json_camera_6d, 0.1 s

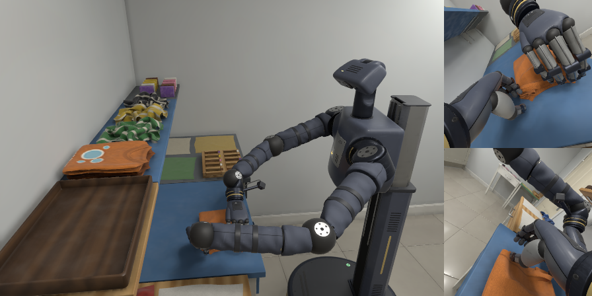R 72 316 1043, 5 99 9, 7 9 -99, 24, tips 15 27 125, 21 67 125, 4 66 125, -13 67 122, -28 68 109. L -57 329 1025, 0 81 59, 19 58 -79, 24, tips 15 -28 124, 21 -66 126, 4 -66 126, -12 -67 122, -28 -68 110. Base. Camera 1556, -2 -91 -41
{"right": {"position": [0.072, 0.316, 1.043], "rotation": [0.997, -0.055, 0.061, 0.066, 0.087, -0.994], "gripper": 0.024, "thumb": [0.015, 0.027, 0.125], "index": [0.021, 0.067, 0.125], "middle": [0.004, 0.066, 0.125], "ring": [-0.013, 0.067, 0.122], "little": [-0.028, 0.068, 0.109]}, "left": {"position": [-0.057, 0.329, 1.025], "rotation": [0.982, -0.111, 0.152, 0.188, 0.582, -0.791], "gripper": 0.024, "thumb": [0.015, -0.028, 0.124], "index": [0.021, -0.066, 0.126], "middle": [0.004, -0.066, 0.126], "ring": [-0.012, -0.067, 0.122], "little": [-0.028, -0.068, 0.110]}, "base": [0.000, 0.000, 0.000]}

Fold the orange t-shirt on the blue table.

{"right": {"position": [0.072, 0.309, 1.039], "rotation": [0.998, -0.041, 0.039, 0.042, 0.072, -0.997], "gripper": 0.030, "thumb": [0.015, 0.024, 0.125], "index": [0.021, 0.070, 0.125], "middle": [0.004, 0.070, 0.125], "ring": [-0.013, 0.070, 0.122], "little": [-0.028, 0.071, 0.109]}, "left": {"position": [-0.054, 0.327, 1.011], "rotation": [0.965, -0.115, 0.234, 0.259, 0.514, -0.818], "gripper": 0.030, "thumb": [0.015, -0.024, 0.124], "index": [0.021, -0.069, 0.126], "middle": [0.004, -0.070, 0.126], "ring": [-0.012, -0.070, 0.122], "little": [-0.028, -0.072, 0.110]}, "base": [0.000, 0.000, 0.000]}
